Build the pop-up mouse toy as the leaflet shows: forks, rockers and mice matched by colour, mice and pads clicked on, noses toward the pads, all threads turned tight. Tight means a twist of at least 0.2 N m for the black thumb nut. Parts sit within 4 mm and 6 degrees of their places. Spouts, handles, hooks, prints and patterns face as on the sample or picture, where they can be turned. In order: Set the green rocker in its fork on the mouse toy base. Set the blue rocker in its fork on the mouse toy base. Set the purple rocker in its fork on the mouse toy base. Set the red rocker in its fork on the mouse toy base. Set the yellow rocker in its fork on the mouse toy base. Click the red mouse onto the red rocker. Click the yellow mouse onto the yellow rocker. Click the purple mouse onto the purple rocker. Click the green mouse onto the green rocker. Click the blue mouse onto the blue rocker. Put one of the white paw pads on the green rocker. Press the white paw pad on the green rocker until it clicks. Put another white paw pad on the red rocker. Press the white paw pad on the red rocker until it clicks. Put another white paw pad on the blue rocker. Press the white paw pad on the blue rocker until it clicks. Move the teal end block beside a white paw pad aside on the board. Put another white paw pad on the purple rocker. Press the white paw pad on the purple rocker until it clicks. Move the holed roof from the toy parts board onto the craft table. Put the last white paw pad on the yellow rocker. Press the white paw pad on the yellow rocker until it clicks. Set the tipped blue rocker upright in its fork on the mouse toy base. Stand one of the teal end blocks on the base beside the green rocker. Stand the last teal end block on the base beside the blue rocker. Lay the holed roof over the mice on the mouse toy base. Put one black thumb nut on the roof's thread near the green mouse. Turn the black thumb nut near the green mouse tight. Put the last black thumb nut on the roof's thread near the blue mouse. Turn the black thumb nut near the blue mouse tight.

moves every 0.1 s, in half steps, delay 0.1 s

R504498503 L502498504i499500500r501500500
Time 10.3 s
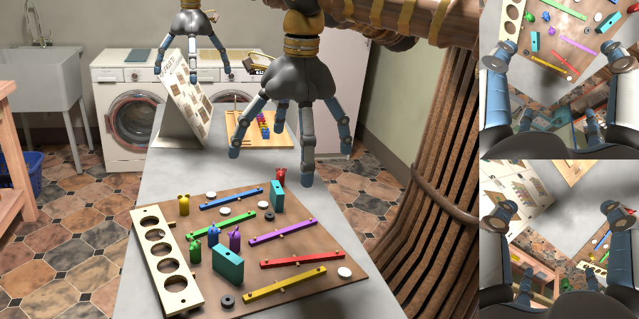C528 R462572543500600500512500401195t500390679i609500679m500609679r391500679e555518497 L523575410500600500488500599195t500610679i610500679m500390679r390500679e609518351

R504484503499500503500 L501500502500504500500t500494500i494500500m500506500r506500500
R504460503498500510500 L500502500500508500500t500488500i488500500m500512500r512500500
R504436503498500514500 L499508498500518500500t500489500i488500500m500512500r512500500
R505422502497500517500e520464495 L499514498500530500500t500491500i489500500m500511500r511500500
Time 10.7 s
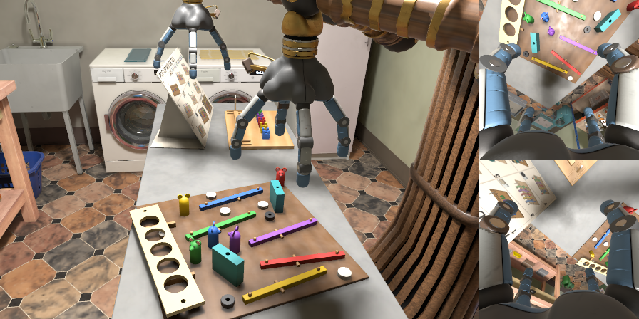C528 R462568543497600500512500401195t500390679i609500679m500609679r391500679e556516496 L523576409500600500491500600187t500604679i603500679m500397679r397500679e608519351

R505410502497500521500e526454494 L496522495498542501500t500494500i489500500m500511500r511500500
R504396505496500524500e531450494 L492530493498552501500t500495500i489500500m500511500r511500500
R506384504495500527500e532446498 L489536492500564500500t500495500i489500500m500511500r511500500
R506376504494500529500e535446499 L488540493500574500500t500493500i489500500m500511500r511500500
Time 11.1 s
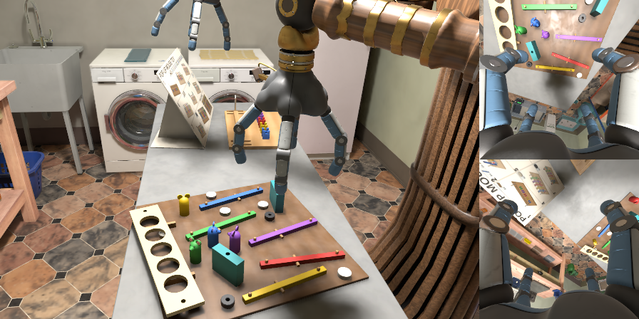C528 R462545543479598497512499401195t500390679i609500679m500609679r391500679e563505494 L521582407500600500528500596161t500593679i587500679m500412679r413500679e607525350

R506374504494500529500e522472499 L486542489500580500500t500492500i489500500m500511500r511500500
R504376505496500529500e513484499 L486544489500582500500t500491500i488500500m500511500r511500500e491542500
R504390503497500526500e514476502 L486548489499582503500t500491500i488500500m500511500r512500500e491540500
R504404503495500522500e504488503 L485546487499582503500t500491500i488500500m500512500r512500500e494538501
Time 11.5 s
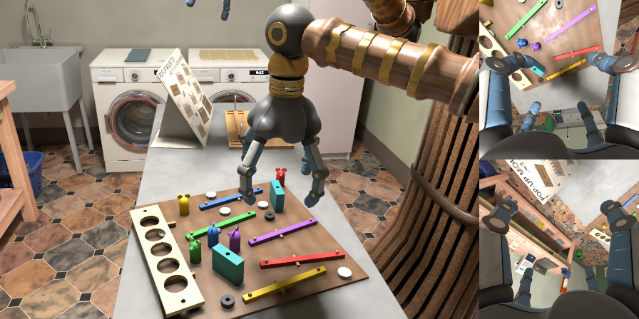C528 R462520543460591493512498401195t500390679i609500679m500609679r391500679e569497494 L518591405501600501574499568141t500584679i576500679m500424679r424500679e605534350

R506420504496500520500e493504503 L487544486498582501500t500491500i488500500m500512500r512500500e492536502
R503440505496500515500 L486544489498582501500t500491500i488500500m500512500r512500500e492534502
R502458504498500510500 L487540491500574500500t500490500i488500500m500512500r512500500e492532502
R504470503499500507500 L489534492500564500500t500489500i488500500m500512500r512500500e493520503
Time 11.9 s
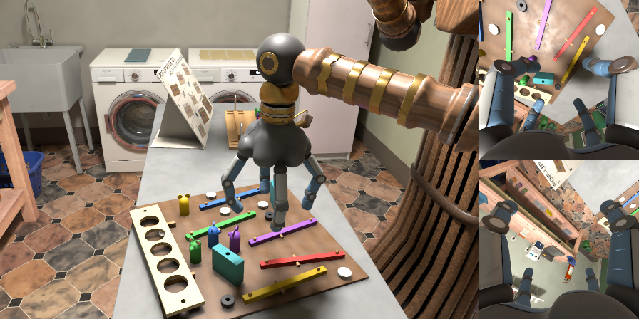C528 R462500543446584491513497401195t500390679i609500679m500609679r391500679e571494494 L514603401500600500600500503113t500571679i560500679m500439679r440500679e604542350

R503482501498500505500 L493528494498554501500t500488500i487500500m500513500r513500500
R502488504 L493520494498542501500t500488500i487500500m500513500r513500500
R503494505 L496516497500530500500t500487500i487500500m500513500r513500500
L500508500500518500500t500487500i487500500m500513500r513500500
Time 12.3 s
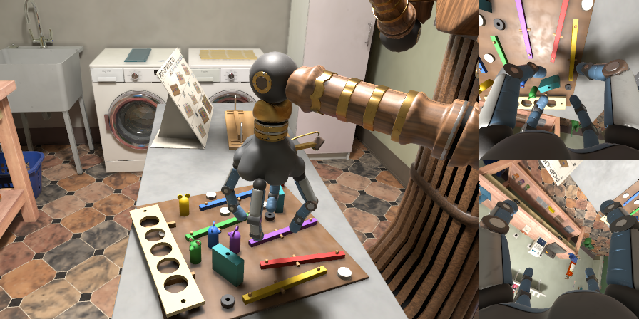C528 R462497543444582490513497401195t500390679i609500679m500609679r391500679e572492494 L512609399501600500594499465083t500557679i545500679m500454679r454500679e603546350

R504498503 L501502502499508503500t500487500i487500500m500513500r513500500
Lt500487500i494500500m500506500r506500500
L503498501500500500500t500487499i494500499m500506499r506500499
Lt500493499i497500499m500503499r503500499
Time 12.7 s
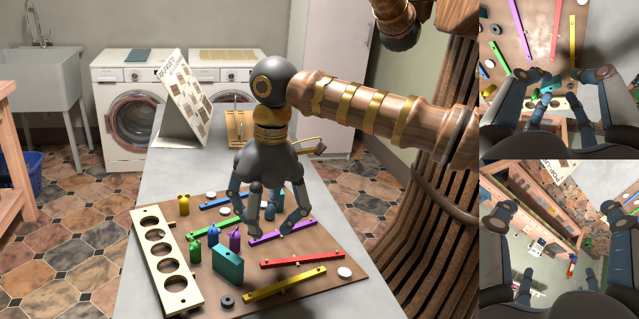C528 R462497543444582490513497401195t500390679i609500679m500609679r391500679e572492495 L512610399500600500591500460057t500542679i533500679m500466679r466500679e604547350

Lt500493496i485500494m500516494r515500494
Lt500498500i499500500m500502500r501500500
L502496504t500497501
R505498506 L503494505t500500503
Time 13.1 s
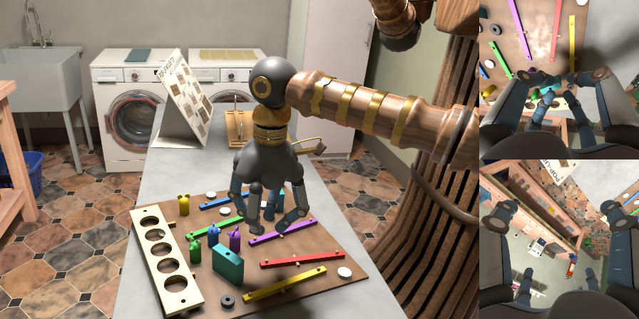C528 R462497543444582490513497401195t500390679i609500679m500609679r391500679e572492495 L512610399500600500592500460037t500533677i524500676m500476676r475500676e603547350

Lt500499500i499500500m500500499r501500500
Lt500490495i484500493m500515493r516500493
L504498503t500498499i501500500m500499500r499500500
Lt500500501
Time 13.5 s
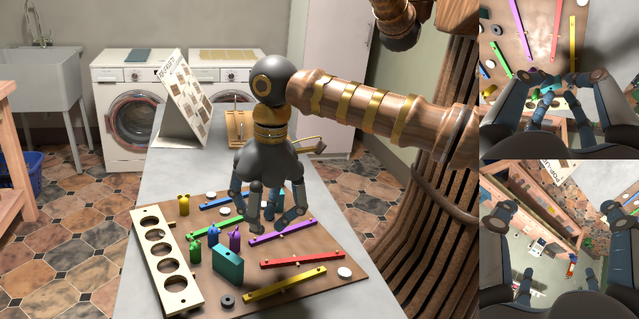C528 R462497543444582490513497401195t500390679i609500679m500609679r391500679e572492495 L512610399500600500592500460030t500527676i522500676m500478675r478500676e603547350

Lt500504503m500491504 B500499500
B501492503
B502480508
B503466513
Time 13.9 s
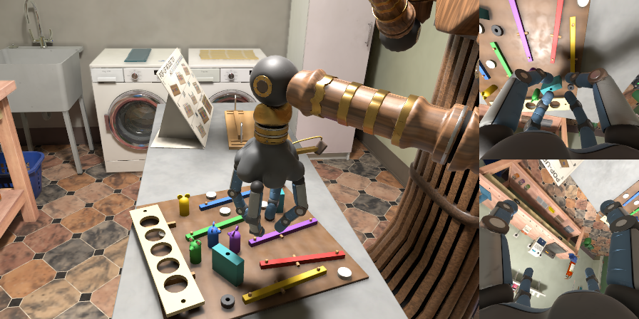C528 R462496543444582490513498401195t500390679i609500679m500609679r391500679e572492496 L512610400500600501592500460041t500530679i530500678m500470679r470500678e604547351

B504454516
R501500515498500501500 B505446519
B505442521
B505442521
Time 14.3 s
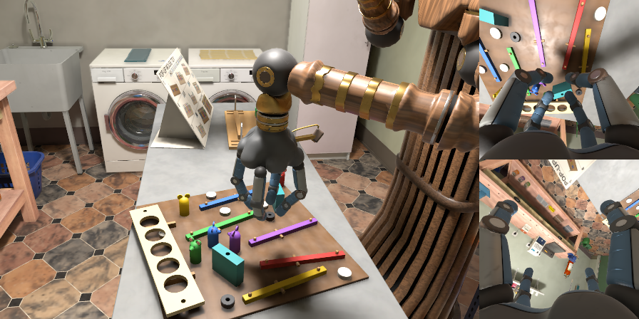C528 R456497553444582488518497402195t500390679i609500679m500609679r391500679e568492510 L514610412500600500593500464041t500530679i530500678m500470679r470500678e607547367

B505446520
B505453518
B503463514
B502476509
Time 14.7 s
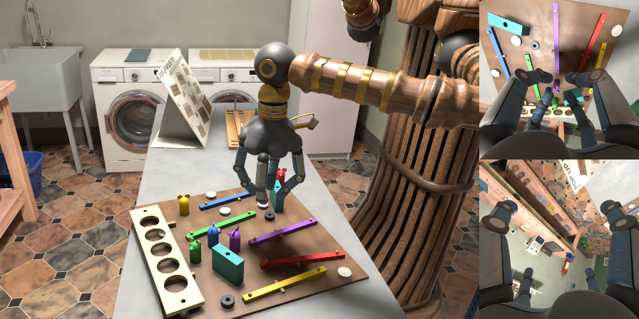C528 R448497565445582484524497403195t500390679i609500679m500609679r391500679e564492528 L515610428500600500596500471041t500530679i530500678m500470679r470500678e612547388

B501490504
hold
hold
L503500501500506500500t500499500m500501500 B500499500
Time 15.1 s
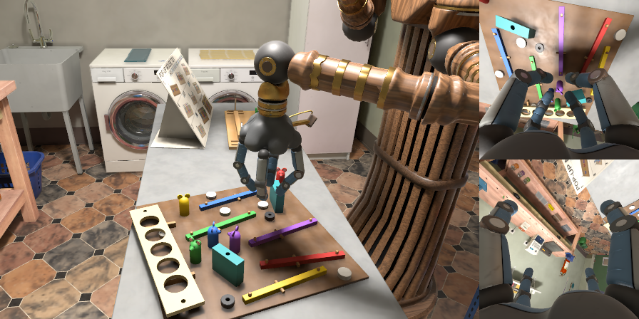C528 R447497566445582483525497403195t500390679i609500679m500609679r391500679e563492532 L515610430500600500596500472041t500530679i530500678m500470679r470500678e613547393

L500500509500512500500t500495498i494500498m500507497r506500498
L496502515498522501500t500498500i499500500m500501500r501500500
L494506516498534501500t500496498i495500498m500505498r505500498
L497510512500546500500t500492496i489500495m500511495r511500495
